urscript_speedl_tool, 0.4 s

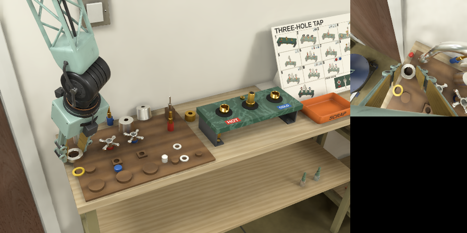R -304 689 809, -31 90 31, 71 0 71, 54. Camera 720, 0 57 82, 100 -1 0

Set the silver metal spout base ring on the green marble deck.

speedl(in_tool([0.009, 0.012, -0.030, -0.01, 0.00, 0.02]), a=5)
rq_move(193)
